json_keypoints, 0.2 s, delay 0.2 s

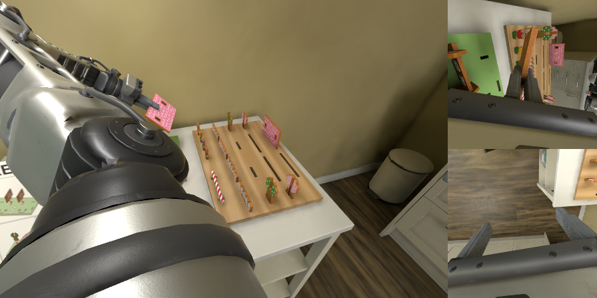R 401 46 347, 0 0 -100, 0 100 0, 110. L 135 740 201, 74 3 -67, 61 -43 66, 7. Base. Head 64 39. Camera 78 77 520, 34 70 -63, 90 -44 0
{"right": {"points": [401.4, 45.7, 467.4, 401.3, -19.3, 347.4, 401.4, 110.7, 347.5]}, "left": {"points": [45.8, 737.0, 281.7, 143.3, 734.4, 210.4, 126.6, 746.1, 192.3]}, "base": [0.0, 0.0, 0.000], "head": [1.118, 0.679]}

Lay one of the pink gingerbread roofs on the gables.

{"right": {"points": [401.2, 45.6, 467.5, 401.1, -19.3, 347.5, 401.2, 110.7, 347.5]}, "left": {"points": [-0.5, 729.8, 266.0, 98.5, 742.2, 198.5, 85.7, 745.6, 183.3]}, "base": [-0.1, 0.0, 0.000]}
